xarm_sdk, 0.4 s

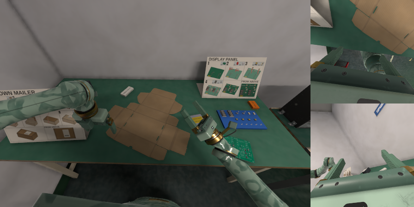R 445 -102 1077, 63 65 43, 78 -53 -34, 110. L 356 271 990, 0 0 -100, 0 -100 0, 110. Base. Camera 127 9 1428, 68 7 -73, 11 -99 0
right.set_servo_cartesian([445.0, -101.5, 1077.0, -38.2, -56.5, -90.9])
right.set_gripper_position(850)
left.set_servo_cartesian([356.5, 271.4, 989.9, 179.9, 0.0, 0.1])
left.set_gripper_position(850)
base.move(0.0, 0.0, 0.0)

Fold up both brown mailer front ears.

right.set_servo_cartesian([429.7, 13.5, 1044.7, -85.5, -42.4, -38.0])
left.set_servo_cartesian([357.0, 271.5, 989.7, 179.9, 0.0, 0.1])
